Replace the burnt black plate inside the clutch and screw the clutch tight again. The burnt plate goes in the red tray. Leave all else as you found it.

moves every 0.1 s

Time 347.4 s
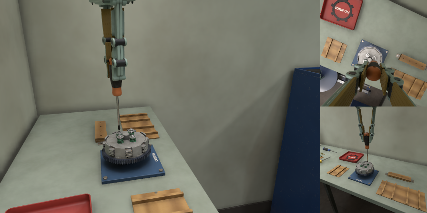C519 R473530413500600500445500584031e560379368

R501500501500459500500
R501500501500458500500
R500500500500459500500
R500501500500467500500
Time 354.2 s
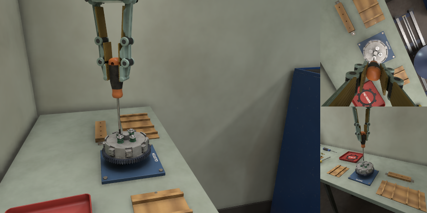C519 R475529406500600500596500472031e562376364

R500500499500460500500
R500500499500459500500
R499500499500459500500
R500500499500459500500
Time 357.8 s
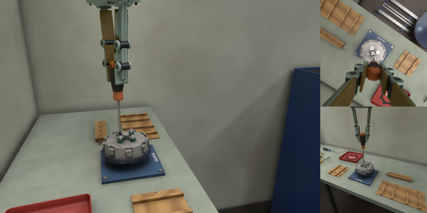C519 R475531406500600500557500418031e561377364

R501502499500541500500
R500502499500540500500
R501502500500540500500
R501501500500538500500
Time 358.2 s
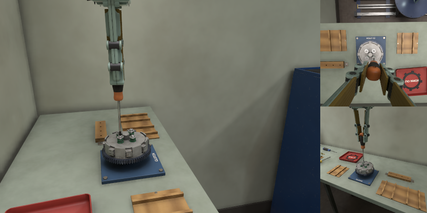C519 R475531406500600500500500400031e561377364

R501498500500523500500
R500494500500503500500
R500494500500482500500
R499497500500467500500
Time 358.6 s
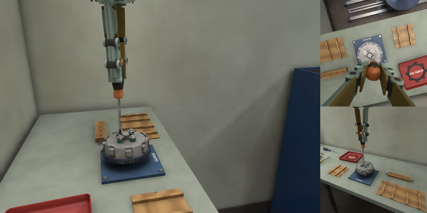C519 R476529406500600500492500400031e562376364

R499500501500460500500
R499500501500459500500
R499500500500459500500
R499500500500459500500
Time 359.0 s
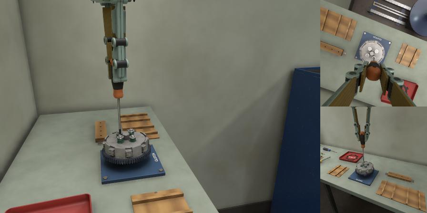C519 R475529406500600500551500414031e562376364

R499500500500459500500
R499499500500459500500
R499499499500459500500
R499500499500459500500
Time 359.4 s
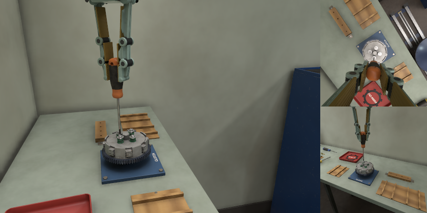C519 R475529406500600500592500460031e562377364

R500500499500459500500
R500500499500459500500
R500499499500459500500
R499500500500459500500
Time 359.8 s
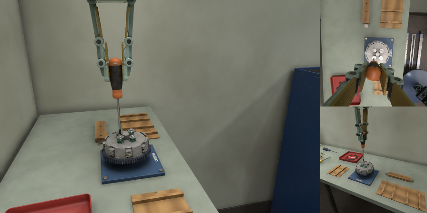C519 R475529405500600500598500521031e562377364

R500500500500459500500
R500500499500459500500
R501499499500459500500
R500499499500458500500
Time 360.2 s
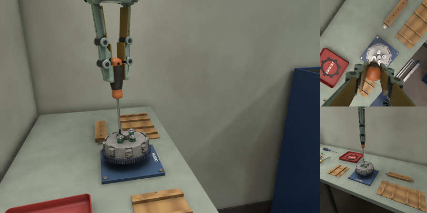C519 R475529405500600500567500574031e562377363

R500500499500459500500
R501500499500459500500
R501500500500459500500
R501499500500459500500
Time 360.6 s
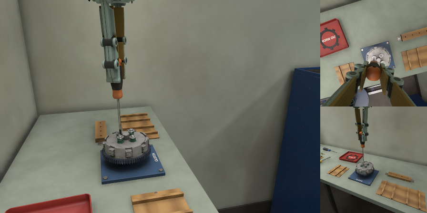C519 R475529405500600500510500599031e562376363

R501500500500459500500
R501500499500459500500
R501500500500459500500
R501500500500459500500
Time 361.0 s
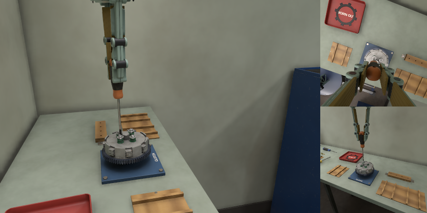C519 R475529405500600500450500587031e562376363

R501500500500459500500
R500500500500459500500
R500499501500459500500
R501500501500460500500
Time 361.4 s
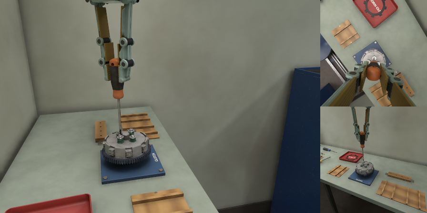C519 R475529405501600500409501541031e562376363

R501502501500471501500
R500504500500486501500
R500504500500495500500
R500504500
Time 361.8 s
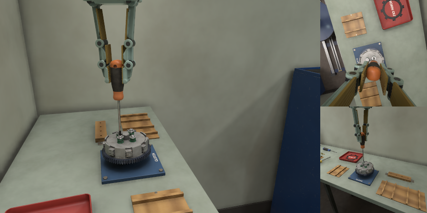C519 R476530405500600500401500514031e562376364

R501503500
hold
hold
hold
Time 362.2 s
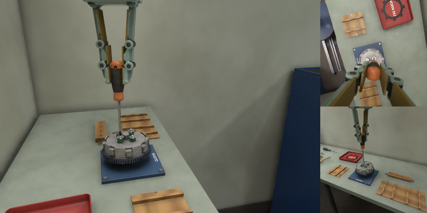C519 R476531405500600500401500514031e562376364

R500502499500517499500
R500502499500534499500
R500502499500540500500
R500502500499540500500
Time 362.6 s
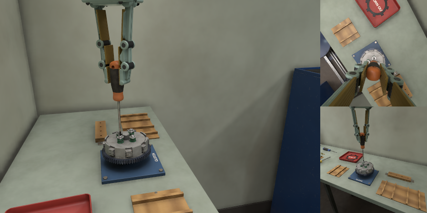C519 R475531405500600500414500551031e562376363

R500502500499541500500
R499502500499541499500
R499502499500541499500
R500502499500541500500
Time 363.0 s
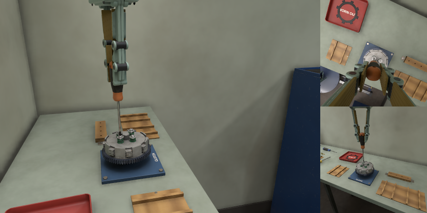C519 R475531405500600500459500591031e561377363

R500502500500541500500
R500502500499541500500
R499502500499541499500
R500502500499541500500
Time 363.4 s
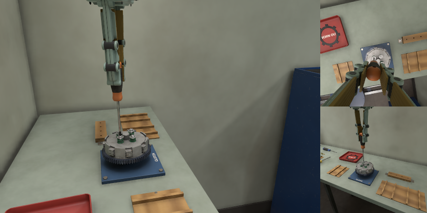C519 R475531405500600500518500598031e561377364

R500502500499540500500
R500502501499541500500
R499502500499541500500
R500502500500540500500
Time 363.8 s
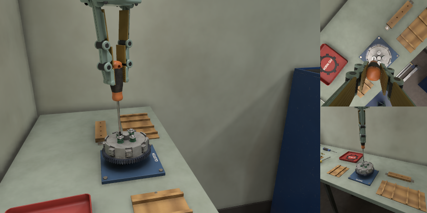C519 R475531405500600500571500570031e561377364

R500502500499540500500
R500502501499541500500
R500502501499541500500
R500502500500541500500
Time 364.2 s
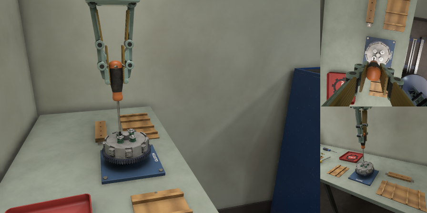C519 R475531406500600500599500517031e561377364

R500502500500541500500
R501502501499541500500
R500502501499541500500
R501502501500540500500
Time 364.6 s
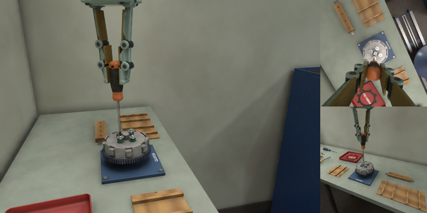C519 R475531406500600500593500464031e561377364

R501502500500540500500
R501502500500541500500
R501502500500541500500
R500502500500541500500
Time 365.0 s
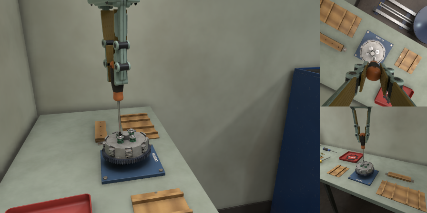C519 R475531406500600500550500413031e561377364

R501502500500541500500
R501502500500541500500
R501502500500541500500
R501500500500530500500
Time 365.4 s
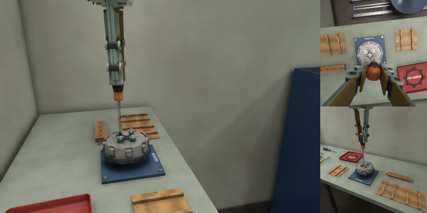C519 R475531406500600500491500400031e561377364

R500496500500511500500
R500494500500490500500
R499495500500472500500
R499499500500461500500
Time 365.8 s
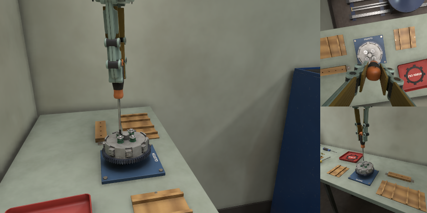C519 R475529406500600500501500400031e562376364

R499500500500459500500
R499499501500459500500
R499499501500459500500
R499500500500459500500
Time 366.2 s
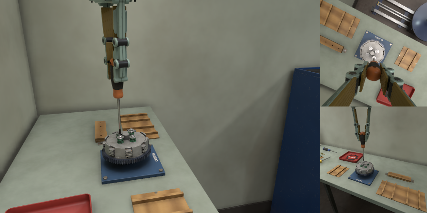C519 R475529406500600500559500419031e562377364

R499500499500459500500
R499500499501459500500
R499500500501459500500
R500499500500459500500
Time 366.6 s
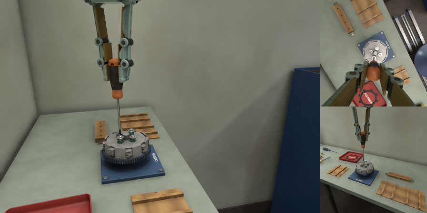C519 R475529406500600501595500469031e562377364

R500499499500459500500
R500500499500459500500
R499500499500459500500
R499500499500459500500
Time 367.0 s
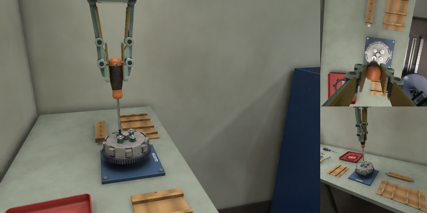C519 R475529405500600500595500530031e562376363

R500500499500459500500
R501500499500459500500
R501499499500459500500
R500499499500459500500
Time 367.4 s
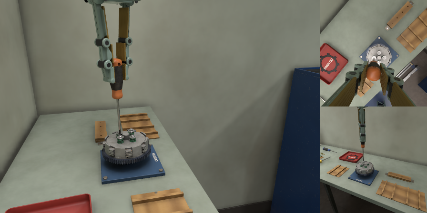C519 R475529405500600500560500580031e562376363

R500500500500459500500
R501501500500459500500
R501500500500459500500
R501499500500459500500
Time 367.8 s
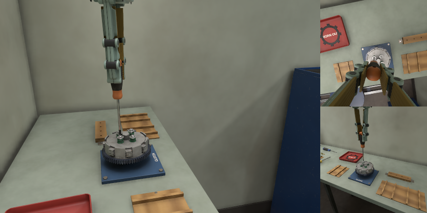C519 R475529405500600500501500600031e562376363

R501499500501458500500
R501500500501459500500
R501500499500459500500
R501500500500459499500
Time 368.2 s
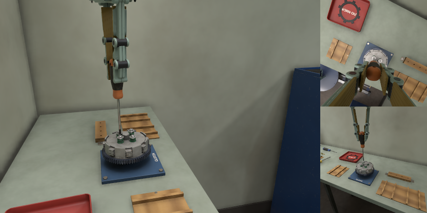C519 R475529405500600500442500582031e562376363

R501500500500459500500
R500500500500459500500
R501500501500459500500
R501501501500466500500
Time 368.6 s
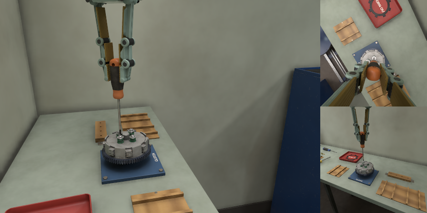C519 R476529405500600500405500533031e562376363

R501503501500480500500
R500504500500492500500
R500505500
R500503499500499500500
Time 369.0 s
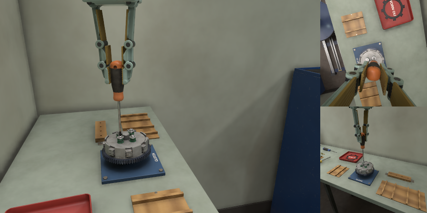C519 R476531405500600500401500514031e562377364

hold
R500502500
hold
hold
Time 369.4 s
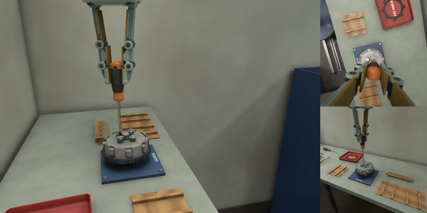C519 R476531405500600500401500513031e562377364

R500502499500517500500
R500502499500534500500
R500502499500541500500
R500502500499541500500
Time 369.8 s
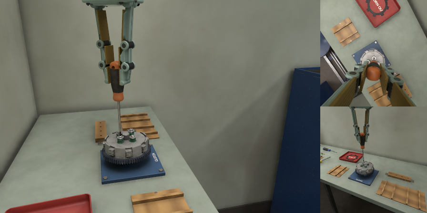C519 R475531405500600500414499551031e562376363

R499502500499541500500
R499502500499541499500
R499502499500541499500
R500502499500541500500
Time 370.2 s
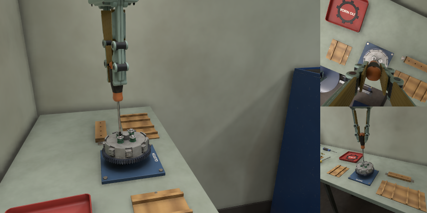C519 R475531405500600500458500591031e561377364

R500502500500542500500
R500502500499541500500
R499502500499541500500
R500502500500541500500
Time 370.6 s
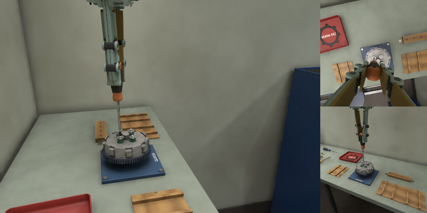C519 R475531405500600500518500598031e561377364

R499502500499541500500
R500502501499541500500
R500502501499541500500
R500502500500541500500
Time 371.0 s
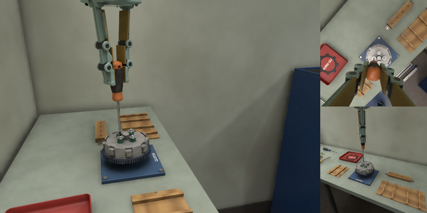C519 R475531405500600500566500576031e561377364

R500502500500541500500
R500502500500541500500
R500502501499541500500
R500502501499541500500
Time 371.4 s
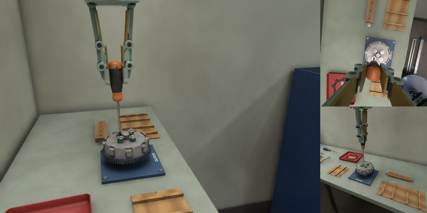C519 R474531406500600500599500517031e561377364

R501502501500541501500
R500502501500541500500
R500502501500541500500
R500502501500541500500
